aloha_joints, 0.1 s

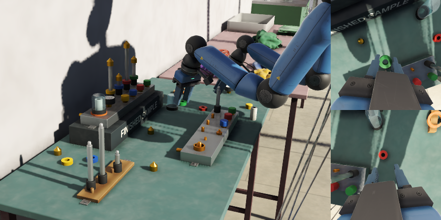R joints 13 -2 115 13 -90 -28, 494 -260 92, 42 14 -90, 30 -95 -1, 46. L joints -21 20 95 3 -98 -10, 567 20 124, 24 -15 -96, -52 -85 0, 35. Torso joints 725. Base. Camera 109 1485 655, 31 -88 -35, -94 -35 3
[-0.358, 0.347, 1.649, 0.054, -1.711, -0.172, 0.37, 0.229, -0.041, 2.004, 0.230, -1.566, -0.484, 0.49, 0.725, 0.000, 0.000, 0.000]

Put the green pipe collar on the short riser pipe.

[-0.449, 0.359, 1.700, 0.066, -1.784, -0.213, 0.23, 0.260, 0.098, 1.834, 0.185, -1.561, -0.445, 0.77, 0.725, 0.000, 0.000, 0.000]
